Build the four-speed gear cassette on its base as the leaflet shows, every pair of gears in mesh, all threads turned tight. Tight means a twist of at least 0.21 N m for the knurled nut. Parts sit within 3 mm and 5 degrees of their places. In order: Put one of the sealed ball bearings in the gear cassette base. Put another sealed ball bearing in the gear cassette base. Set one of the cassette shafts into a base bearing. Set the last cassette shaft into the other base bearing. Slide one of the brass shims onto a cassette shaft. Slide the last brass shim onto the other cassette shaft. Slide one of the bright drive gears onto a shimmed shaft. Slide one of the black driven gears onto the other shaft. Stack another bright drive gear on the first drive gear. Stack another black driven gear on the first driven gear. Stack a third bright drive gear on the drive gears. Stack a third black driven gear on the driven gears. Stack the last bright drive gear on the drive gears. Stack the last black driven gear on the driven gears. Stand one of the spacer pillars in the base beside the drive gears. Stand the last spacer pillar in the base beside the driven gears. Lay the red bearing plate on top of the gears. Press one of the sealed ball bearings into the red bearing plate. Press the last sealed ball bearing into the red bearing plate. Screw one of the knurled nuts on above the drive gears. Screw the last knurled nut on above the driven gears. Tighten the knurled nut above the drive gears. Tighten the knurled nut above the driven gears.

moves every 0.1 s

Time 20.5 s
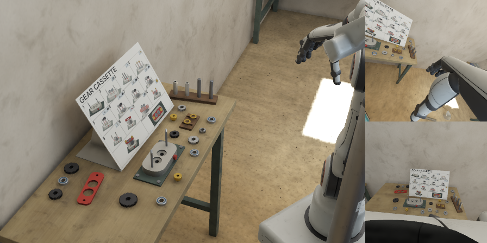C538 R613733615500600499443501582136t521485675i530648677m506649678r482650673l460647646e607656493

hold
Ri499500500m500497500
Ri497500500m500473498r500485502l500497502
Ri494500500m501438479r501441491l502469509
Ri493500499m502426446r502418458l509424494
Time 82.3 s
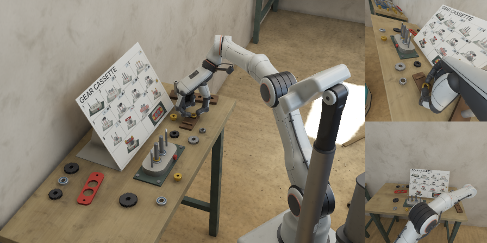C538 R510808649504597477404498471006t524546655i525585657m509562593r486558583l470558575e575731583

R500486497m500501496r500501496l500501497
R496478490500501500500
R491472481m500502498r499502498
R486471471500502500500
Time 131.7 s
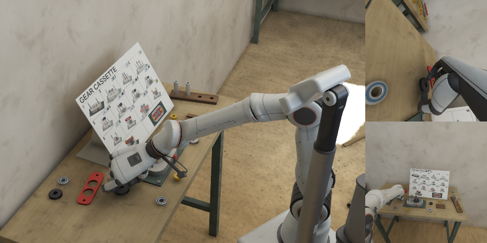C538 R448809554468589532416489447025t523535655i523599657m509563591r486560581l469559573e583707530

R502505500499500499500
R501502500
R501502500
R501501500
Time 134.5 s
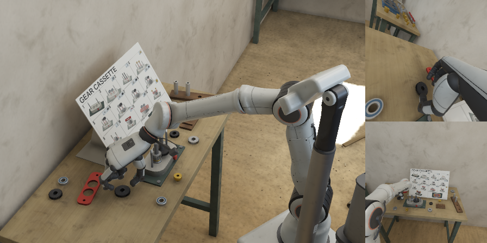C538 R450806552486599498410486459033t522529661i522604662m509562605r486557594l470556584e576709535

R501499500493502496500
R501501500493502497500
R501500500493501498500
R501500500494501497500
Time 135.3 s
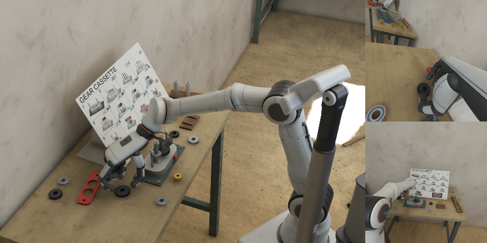C538 R450807551495598479406487467033t522529661i522604662m509562605r486557594l470556584e570711539

R501501501495501498500
R501501501495501498500
R501503501496501498500
R501505500498501499500
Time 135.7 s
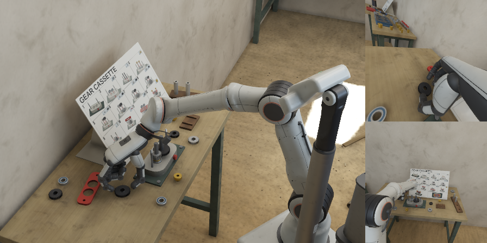C538 R450808551497596472406488469033t522529661i522604662m509562605r486557594l470556584e568712541

hold
hold
R501499500500500500500
hold
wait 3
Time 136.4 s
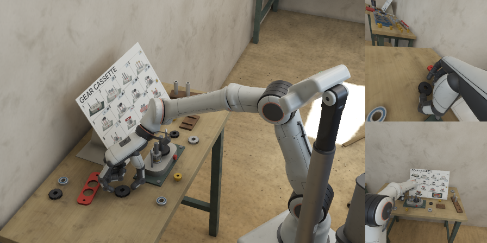C538 R450809551497596472405488470033t522529661i522604662m509562605r486557594l470556584e567713541

R501502500
R501505499
R501507499
R501506500
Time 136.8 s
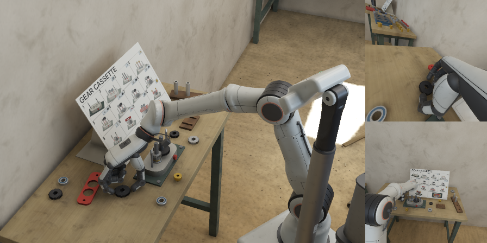C538 R450811551497596472405488470033t522529660i522604662m509562605r486557594l470556584e567713541

hold
R500504500t499499501
hold
hold
R501506499t499502497i501498495
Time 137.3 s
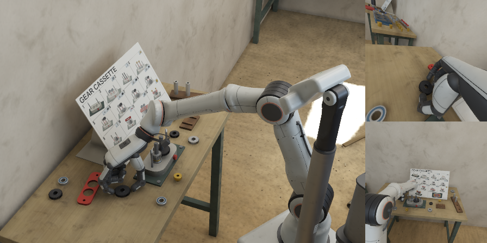C538 R450811551498596472405489470033t523529660i522604662m509562605r486557594l470556584e566713541

R501508499t500505495i501495494
hold
R501503500499500501500t500501500i500501500
R501502500t499501503i501497500m500500499r500500498l500500499
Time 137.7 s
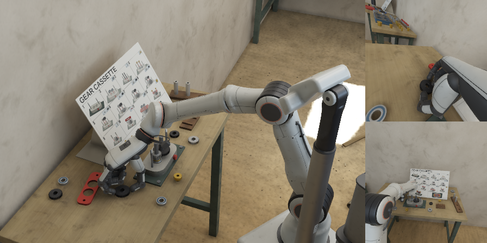C538 R450813551498596472405489470027t524533655i523601657m509562605r486557594l470556584e566713542

Rm500500497r500500497l500500498
Rt499502501i501496498m500500496r500501497l500500497
Rt499503499i500496498r500501497
R501503500t499504497m500500498
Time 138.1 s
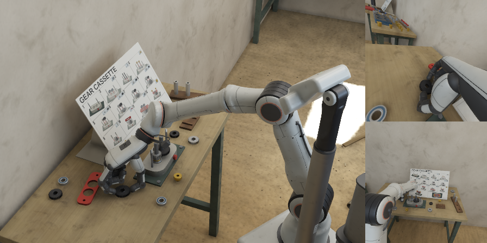C538 R450812551498596472405489470027t524533656i524600657m509562602r486558591l470556582e566713542

R501502500i500496499m500500498r500500498l501501499
R501500500t500506498i501494499m500500498l501501498
R501499501t500506499i501493499m500500498r500500498
R501496501
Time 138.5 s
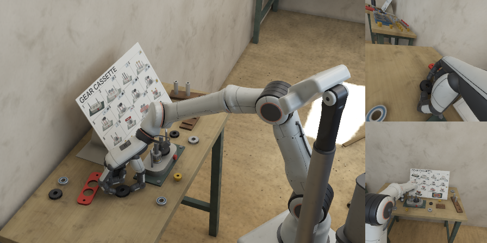C538 R450812551497596472405488470026t524534654i524599657m509562599r486558588l470557580e566713542

R501493500t500507498i501492497m500500498r499501498l500500499
R501488500t501509498i502490496
R502482501
R504471503500500501500t501510498i502489496m500500498r500501498l500501498
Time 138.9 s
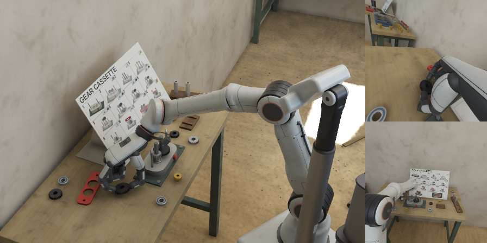C538 R450808551497596472405488470025t524534654i524599657m509562597r486558587l470557579e567712541

R507460507
R512453514499501502500t501511497i502488495
R518455521499501502500
R524461528t501512497i502486494m500500498r500500499l501500499
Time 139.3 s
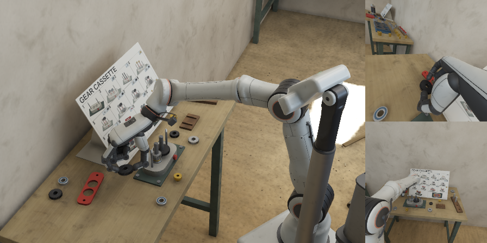C538 R455790557494596471405485471025t524535654i524599658m509562595r486559585l469558577e575710539

R528467534499500501500
R531475538499500501500t501513497i502485494r500501498l501500499
R533483540499500501500
R534490542499501501500t501514496i503484493m500501499r500501498l500501499
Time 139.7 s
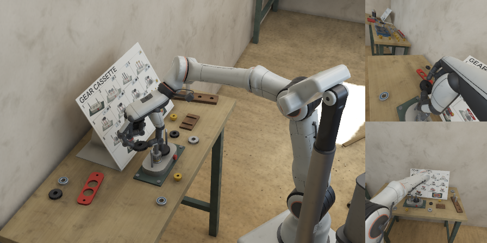C538 R467779572491595470406482472025t524535654i523599658m509562594r486560583l470558576e581708540

R535496543499501501500
R531503538t501515496i503482492m500501498l500501499
R525508531500500500500
R516511519500500500500t501516496i503481492m500500498r499501498l501500499
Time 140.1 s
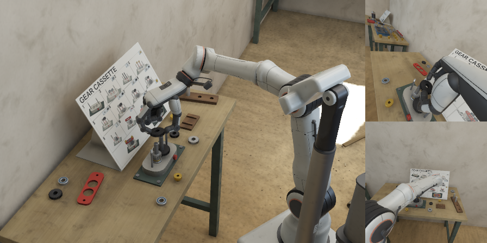C538 R480779589488594469406479473025t524535654i523599658m509564592r486560582l469559574e583709544

R508511507
R503507501t501517495i504480491l500500498
R501502501
hold
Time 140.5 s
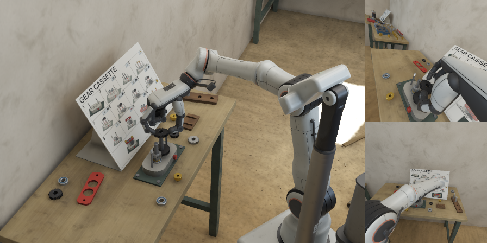C538 R482783591488594469406480473025t524536654i524600658m509563590r485561580l469559573e582709545

Rm500501499r500501499
hold
hold
hold
R501499499501498501500
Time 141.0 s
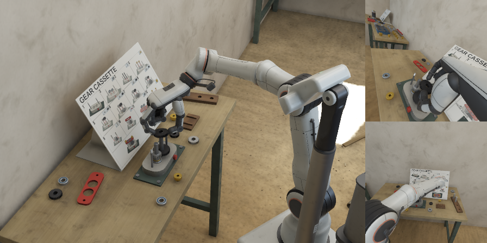C538 R482783591488595469406480473025t524536654i524600658m509564589r486561580l469559572e582709545

R501499499502496502500
R501500500503493503500
R501501500505491504500
R501501500504492503500
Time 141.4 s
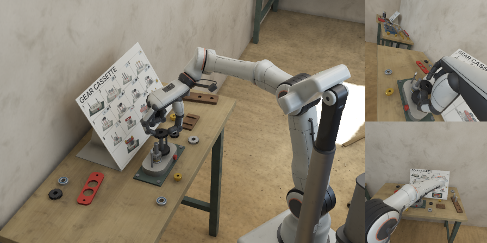C538 R482783591487596474411477461025t524536654i524600658m509564589r486561580l469559572e581710546

R501501499503494503500
R501503500502496502500
R502504500
R502507500499499499500
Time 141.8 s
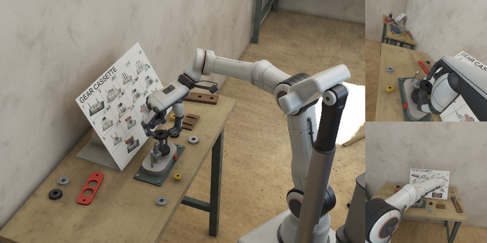C538 R482785591487596475413476457025t524536654i524600658m509564589r486561580l469559572e580710547

R501511500497500499500
R500513500494500497500t501516496i503479490
R501513501492500496500
R501515501494500497500
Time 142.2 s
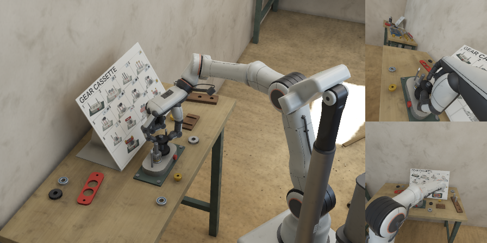C538 R482791591491594466412477459025t524536654i523599658m509564589r486561580l469559572e577712552

R502517500
R502514499
R502509499
R501507500
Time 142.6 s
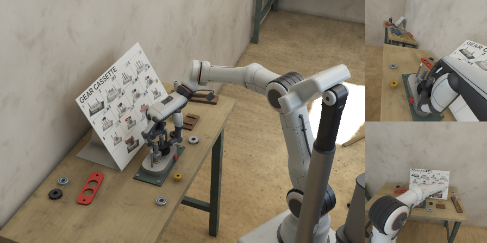C538 R482797591491593465412477459025t524536654i523599658m509564589r486561580l469559572e575713554

R501506500
hold
hold
hold
hold
